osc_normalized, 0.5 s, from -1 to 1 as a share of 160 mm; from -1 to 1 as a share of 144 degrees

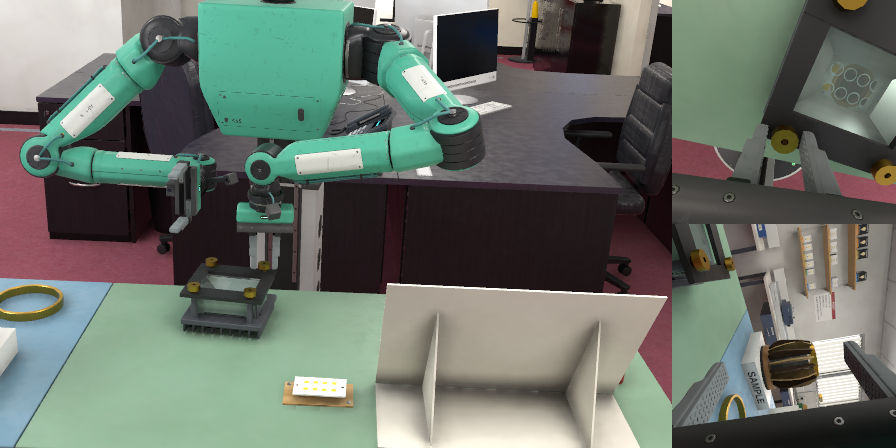R 319 -167 180, 100 0 0, 0 0 100, 110. L 420 50 105, 0 -1 -100, 19 -98 0, 31. Base. Camera 2004 375 805, -93 -11 -35, -13 99 4

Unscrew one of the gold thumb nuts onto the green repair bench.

[0.000, 0.000, 0.000, 0.000, 0.000, 0.000, -1.00, 0.001, 0.004, 0.001, -0.001, 0.000, -0.397, 1.00, 0.000, 0.000, 0.000]
